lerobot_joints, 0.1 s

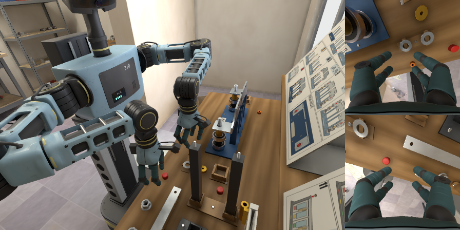R joints 96 65 -98 132 -90 87 -44, 362 -209 81, 0 0 -100, 35 -94 0, 43, tips 19 -30 131, 19 30 131, -19 30 131, -19 -30 131. L joints 94 16 -97 101 -87 85 -26, 401 -10 74, 0 1 -100, -34 -94 -1, 44, tips 18 30 131, 19 -30 131, -19 -30 131, -19 30 131. Torso joints 620. Base. Camera 624 -498 543, -43 72 -55, 89 45 -10
{"right_j1.pos": 96.0, "right_j2.pos": 65.4, "right_j3.pos": -97.5, "right_j4.pos": 131.7, "right_j5.pos": -89.9, "right_j6.pos": 86.9, "right_j7.pos": -44.3, "right_grip.pos": 39, "right_thumb_x.pos": 18.6, "right_thumb_y.pos": -29.7, "right_thumb_z.pos": 130.9, "right_index_x.pos": 18.6, "right_index_y.pos": 29.7, "right_index_z.pos": 130.9, "right_middle_x.pos": -18.6, "right_middle_y.pos": 29.8, "right_middle_z.pos": 130.7, "right_ring_x.pos": -18.6, "right_ring_y.pos": -29.8, "right_ring_z.pos": 130.8, "left_j1.pos": 94.3, "left_j2.pos": 16.4, "left_j3.pos": -96.5, "left_j4.pos": 100.9, "left_j5.pos": -86.9, "left_j6.pos": 84.7, "left_j7.pos": -25.8, "left_grip.pos": 39, "left_thumb_x.pos": 18.4, "left_thumb_y.pos": 30.1, "left_thumb_z.pos": 130.8, "left_index_x.pos": 18.6, "left_index_y.pos": -30.0, "left_index_z.pos": 131.0, "left_middle_x.pos": -18.6, "left_middle_y.pos": -29.7, "left_middle_z.pos": 131.0, "left_ring_x.pos": -18.6, "left_ring_y.pos": 29.9, "left_ring_z.pos": 131.5, "t1.pos": 619.8, "forward.pos": 0.0, "left.pos": 0.0, "turn_left.pos": 0.0}

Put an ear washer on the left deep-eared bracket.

{"right_j1.pos": 96.0, "right_j2.pos": 65.4, "right_j3.pos": -97.5, "right_j4.pos": 131.7, "right_j5.pos": -89.8, "right_j6.pos": 86.9, "right_j7.pos": -44.3, "right_grip.pos": 39, "right_thumb_x.pos": 18.6, "right_thumb_y.pos": -29.9, "right_thumb_z.pos": 130.9, "right_index_x.pos": 18.6, "right_index_y.pos": 30.2, "right_index_z.pos": 130.7, "right_middle_x.pos": -18.6, "right_middle_y.pos": 30.7, "right_middle_z.pos": 130.8, "right_ring_x.pos": -18.6, "right_ring_y.pos": -30.1, "right_ring_z.pos": 130.8, "left_j1.pos": 92.7, "left_j2.pos": 14.5, "left_j3.pos": -97.8, "left_j4.pos": 99.6, "left_j5.pos": -88.8, "left_j6.pos": 82.8, "left_j7.pos": -25.1, "left_grip.pos": 40, "left_thumb_x.pos": 18.4, "left_thumb_y.pos": 30.2, "left_thumb_z.pos": 130.9, "left_index_x.pos": 18.6, "left_index_y.pos": -31.0, "left_index_z.pos": 131.2, "left_middle_x.pos": -18.6, "left_middle_y.pos": -30.8, "left_middle_z.pos": 131.1, "left_ring_x.pos": -18.6, "left_ring_y.pos": 29.8, "left_ring_z.pos": 131.5, "t1.pos": 619.8, "forward.pos": 0.0, "left.pos": 0.2, "turn_left.pos": 0.0}
